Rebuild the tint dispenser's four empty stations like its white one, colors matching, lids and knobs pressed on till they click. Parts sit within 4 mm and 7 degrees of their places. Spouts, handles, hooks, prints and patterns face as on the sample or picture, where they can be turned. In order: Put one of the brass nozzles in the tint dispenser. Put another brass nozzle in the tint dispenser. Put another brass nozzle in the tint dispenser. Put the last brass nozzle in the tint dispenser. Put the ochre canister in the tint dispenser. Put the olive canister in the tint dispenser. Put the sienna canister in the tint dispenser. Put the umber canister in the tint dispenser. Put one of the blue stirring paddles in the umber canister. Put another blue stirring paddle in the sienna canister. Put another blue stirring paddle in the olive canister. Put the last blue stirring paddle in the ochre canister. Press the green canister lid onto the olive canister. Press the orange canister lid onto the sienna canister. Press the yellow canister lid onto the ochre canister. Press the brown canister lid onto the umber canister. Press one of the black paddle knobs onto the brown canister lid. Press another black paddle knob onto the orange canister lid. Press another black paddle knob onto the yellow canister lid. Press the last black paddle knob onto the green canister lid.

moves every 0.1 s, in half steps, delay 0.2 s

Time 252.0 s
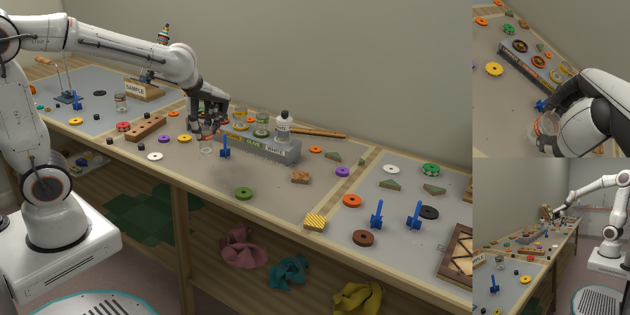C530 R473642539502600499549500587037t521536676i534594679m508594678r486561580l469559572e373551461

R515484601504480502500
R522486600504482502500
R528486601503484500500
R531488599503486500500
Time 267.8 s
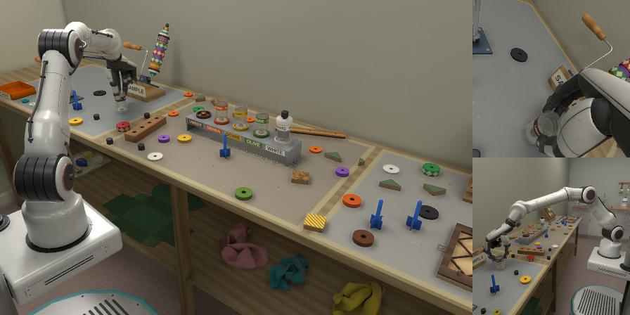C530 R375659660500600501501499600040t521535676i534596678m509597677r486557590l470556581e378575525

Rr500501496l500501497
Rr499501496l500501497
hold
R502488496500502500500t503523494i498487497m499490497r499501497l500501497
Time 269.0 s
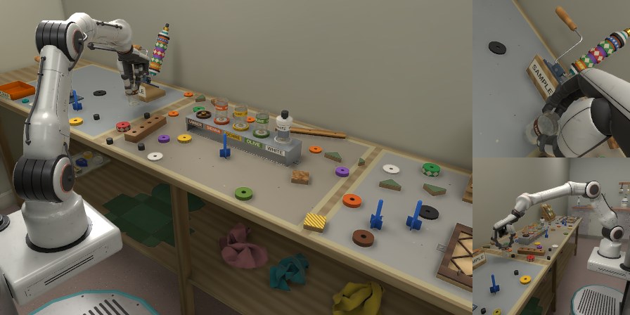C530 R393648650500600501510499599037t521536676i535595678m509595677r486561580l469560573e383568516

R592474451499504498500
R592474451499506498500
R592476451499506498500
R592476451500506500500
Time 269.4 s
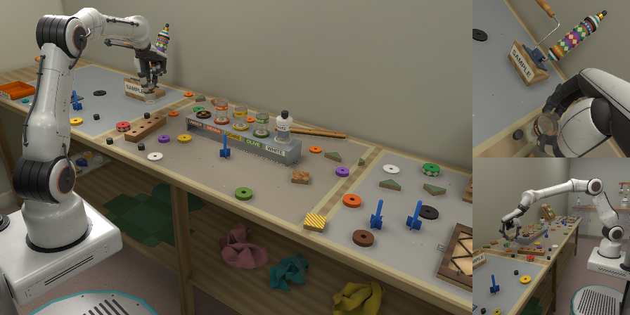C530 R410643642500600501514499599037t521536676i535595678m509595677r485561580l469560573e388563508

R590478453498506501500
R592478451499506498500
R593478450499504498500
R593480450499506498500
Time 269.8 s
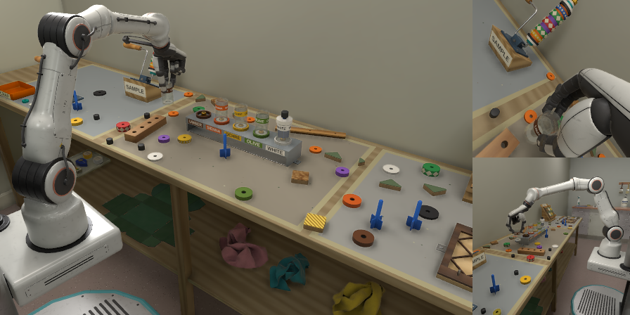C530 R430639631500600501518499598037t521536676i535595678m509595677r485561580l469560573e393561502

R593484450500508500500
R592490451499508498500
R590496453499510498500
R575508460499508498500
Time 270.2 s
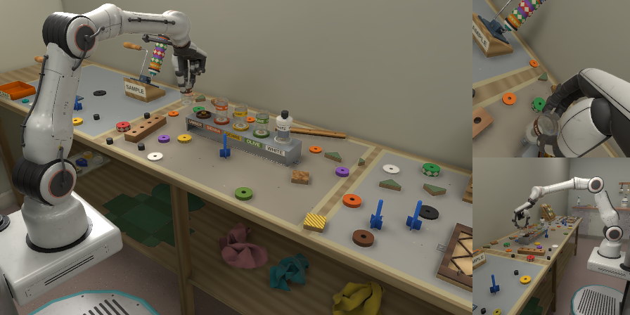C530 R453635620500600501523499597037t521536676i535595678m509595677r485561580l469560573e397560498

R550520473500506500500
R523522487499504498500
R506510495499502498500t506536489i496479494
hold
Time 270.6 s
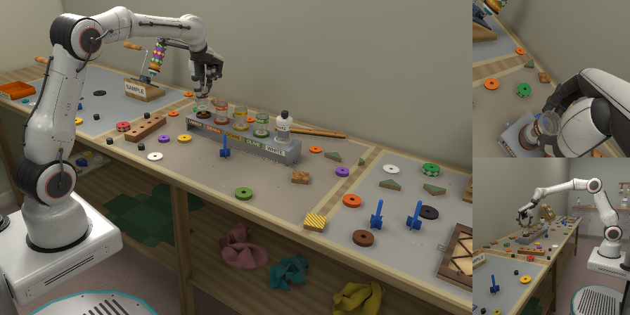C530 R467637613500600501529499596037t521536676i535595678m509595677r485561580l469560573e402560496

hold
hold
R500502497500506500500
R503506497500512500500
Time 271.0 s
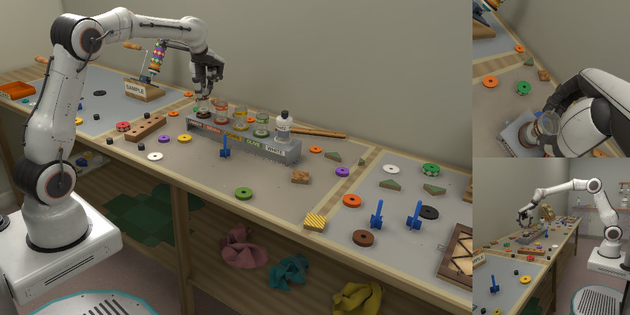C530 R468638613500600501529499596037t521537676i534595678m508595677r485561580l469560573e402561497

R502508499
R500510497
R500512497
R500510497502502499500
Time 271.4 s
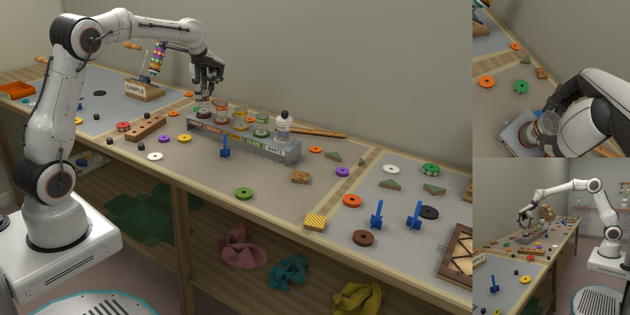C530 R468640613500600500534500594037t521537676i534595678m508595677r485561580l469560573e402561497

R499508498
R500514497
R500518497
R500522497
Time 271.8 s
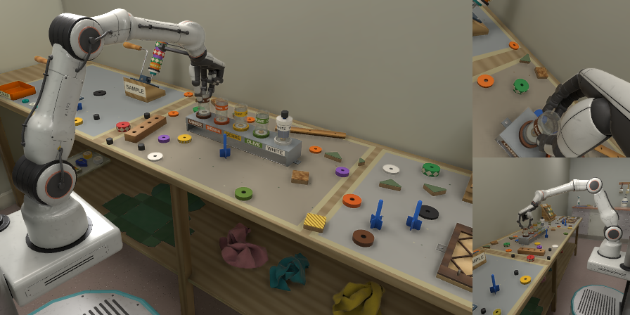C530 R468641613501600501535498594037t521536676i534595678m508595677r485561580l469560573e402560497

R500528497
R500532497t503536488i497480494
hold
R499530496
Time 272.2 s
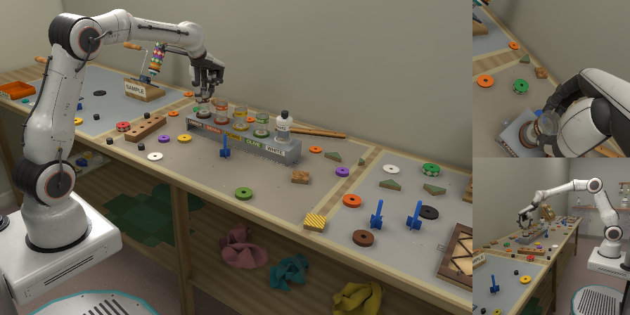C530 R468642613501600502535498594037t522536676i534594678m508594676r485561580l469560573e402560497

hold
hold
R505528496497498505500
R506530498496498508500
R506530501492500506500
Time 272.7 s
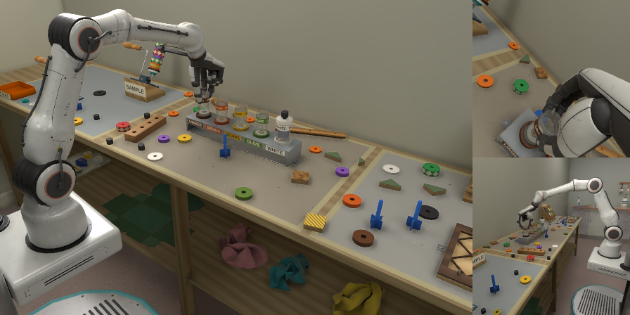C530 R468642613501600502535497594037t522536676i534594678m508594676r485561580l469560573e401560497

R505530503488500504500
R500530503489500499500
R496530501492500493500
R493524498497498490500
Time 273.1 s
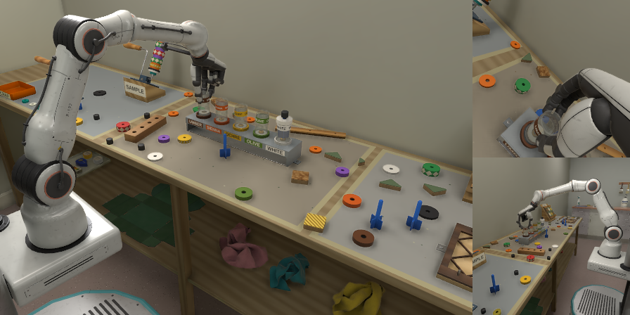C530 R468642613497600499535502594037t522535676i534593678m508593675r485561580l469560573e404562499

R492518493501498489500
R494518489507500492500
R496518488507500497500
R499520486508500501500
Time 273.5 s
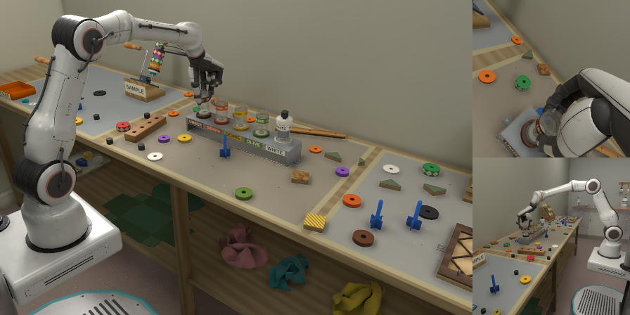C530 R468644614504600497535501594037t522536676i534594678m508593676r485561580l469560573e402561499

R501520486508498504500
R506520488506498508500
R510520490503500510500
R511520494499500511500
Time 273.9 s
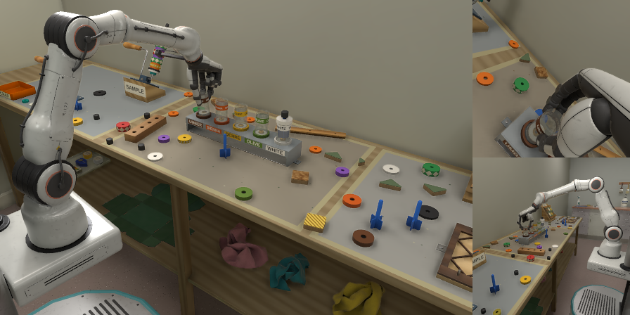C530 R467644612505600504535494594037t522536676i534594678m508594676r485561580l469560573e400559495

R512520496496500511500
R510522500492500509500
R507522502488500507500
R504524505486498501500
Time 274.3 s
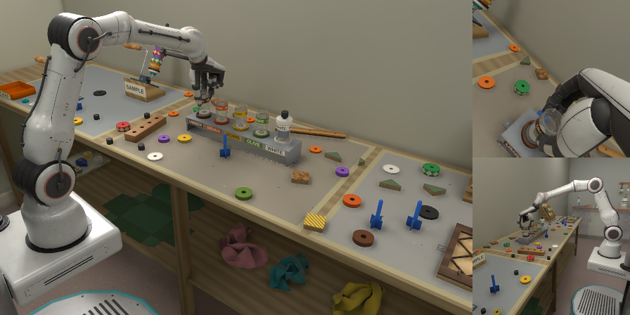C530 R468644612498600506535495594037t523536676i534594678m508594676r485561580l469560573e402560496

R501524504487498497500
R497526503489500493500
R494526502492500491500
R493526498497500490500
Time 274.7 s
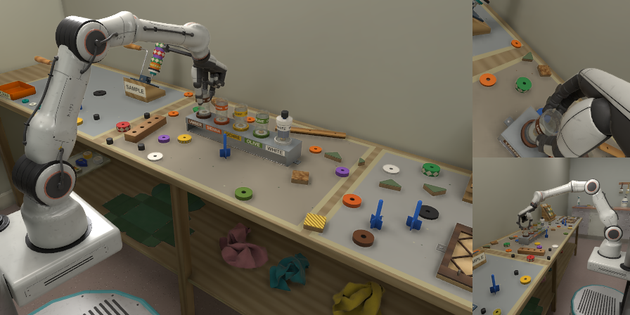C530 R469644613497600498534503594037t522535676i534593678m508593676r485561580l469560573e404563500

R492526493501500492500
R495526491505498493500
R497526490506498495500
R500524487507500499500
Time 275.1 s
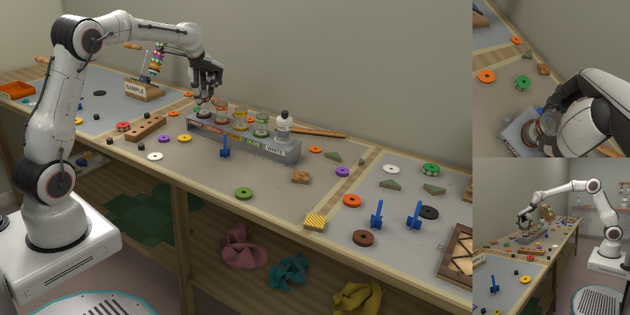C530 R468644614503600497535502594037t522535676i534593678m508593676r485561580l469560573e401561499

R504526486508500504500
R508526488506500508500
R510526490503500510500
R511526494498500510500
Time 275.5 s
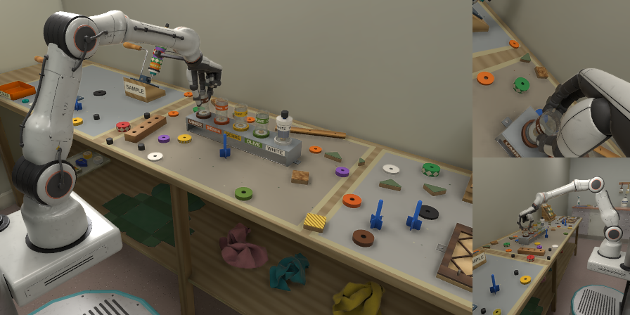C530 R467644613506600505535494594037t522536676i534594678m508593676r485561580l469560573e400559495

R512526498492500509500
R510526500491500505500
R506528501492500499500
hold
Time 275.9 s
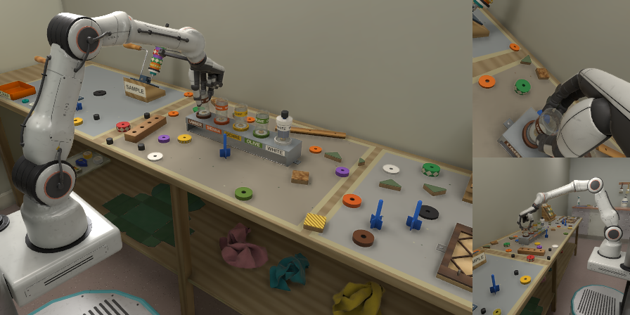C530 R468644613499600505535496594037t523536676i534594678m508593676r485561580l469560573e402560496

R499516498497500497500
hold
hold
hold
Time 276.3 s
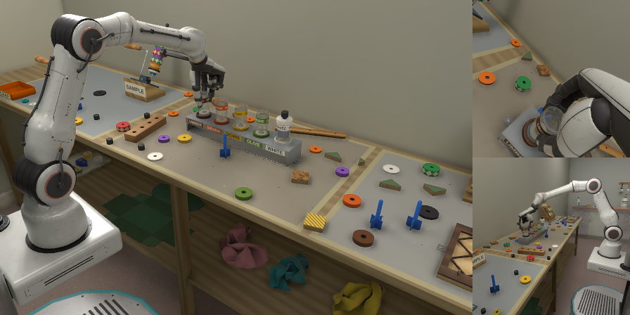C530 R468646613500600502535498594037t523536676i534594678m508593676r485561580l469560573e402561497

R502508496
R502504496498502501500
R503502495502510509500
R505504493504516515500
R505506493504514512500
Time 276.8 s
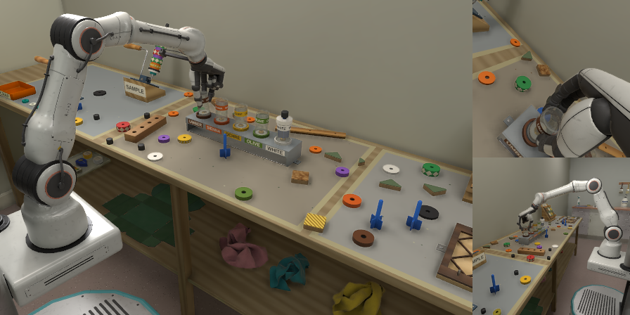C530 R468646613500600501536499593037t522536676i534594678m508593676r485561580l469560573e402561497

R501510494501508507500
R499514496500504503500
R499516496
R499520496
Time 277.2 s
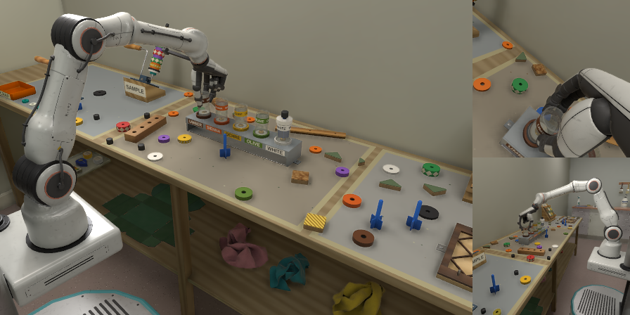C530 R469646613493600505544499590037t521536676i534594678m508593676r485561580l469560573e403561497

R500522497t505536489m500486496
R500524497
Rt503536489
hold
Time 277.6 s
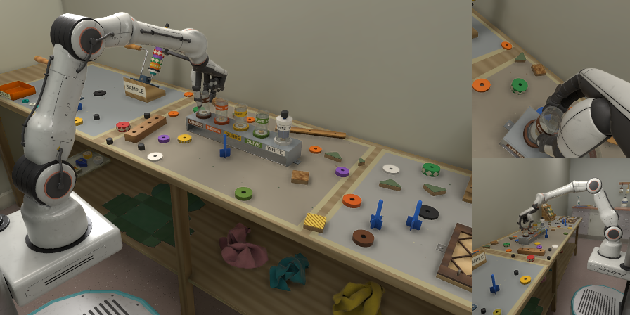C530 R468646613493600506544498590037t521536676i534594678m508593676r485561580l469560573e403561497

hold
R500516497
R500508497
R500500497
R500496497
R499496496
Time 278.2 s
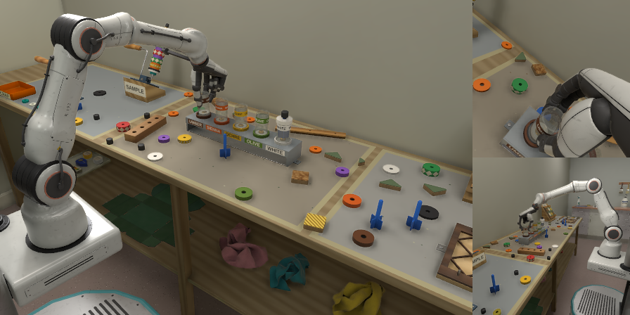C530 R468646613493600505544498590037t521536676i534594678m508593676r485561580l469560573e403561497

R499496496
hold
hold
hold
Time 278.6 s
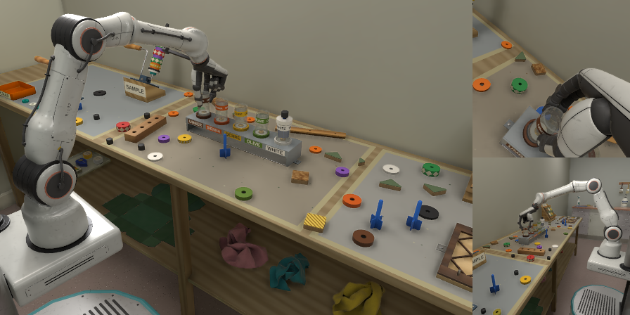C530 R469645612493600505545499590037t521536676i534595678m508594677r485561580l469560573e403561497

hold
R499498498
R497498500
hold
hold
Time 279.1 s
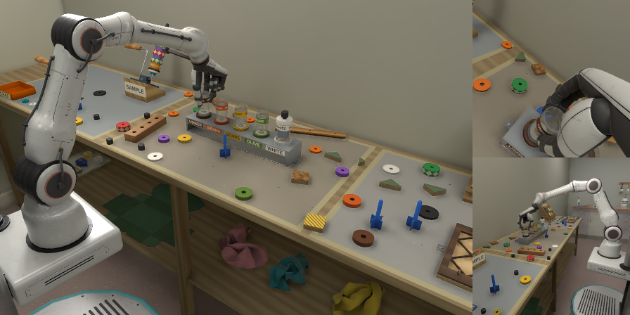C530 R469645612493600505545499590037t521536676i534595678m508594677r485561580l469560573e403561497

hold
R497498497t505536489m500485494
R496500498
hold
R499502498
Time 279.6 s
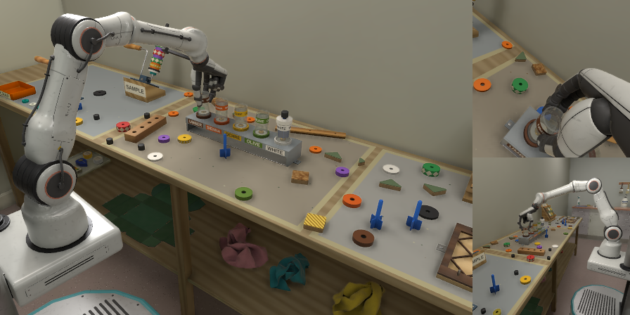C530 R468645612493600504544499590037t521536676i534595678m508594677r485561580l469560573e402561497

R500504497
R499506496
R499510496
R500512497
R500516497
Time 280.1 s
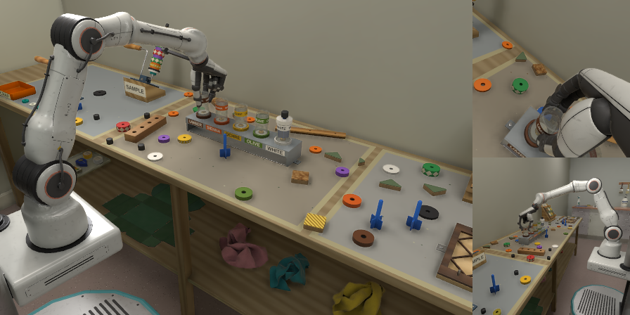C530 R468646613493600505544499590037t522536676i534595678m508593676r485561580l469560573e402561497

R500518497
R499516496
hold
hold
